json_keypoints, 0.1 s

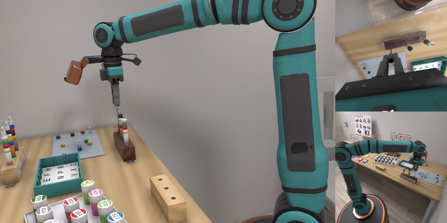R 335 -538 169, 0 0 -100, 32 95 0, 15. Base. Camera 796 363 379, -58 -77 -25, -79 62 -6
{"arm": {"points": [334.5, -537.9, 288.6, 329.3, -554.7, 168.6, 340.5, -521.7, 168.6]}, "base": [0.0, 0.0, 0.000]}

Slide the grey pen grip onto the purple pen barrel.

{"arm": {"points": [334.7, -538.3, 286.1, 330.2, -552.8, 166.1, 339.9, -524.3, 166.1]}, "base": [0.1, 0.0, 0.000]}
